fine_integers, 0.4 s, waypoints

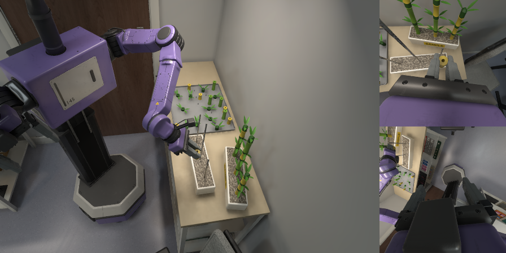R 401 -292 526, 14 26 -96, -17 -94 -28, 94. L 628 98 262, 61 36 -71, 51 -86 0, 20. Base. Camera 856 -340 1014, -33 54 -77, 81 59 6
40136,-29203,52602,-28460,2734,-1669,9400,62806,9832,26169,-26359,-7174,-10939,1962,0,0,0

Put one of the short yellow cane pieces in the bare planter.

40139,-29197,52605,-28460,2734,-1667,9400,66728,12294,26098,-26354,-7185,-10934,1381,25,0,-4
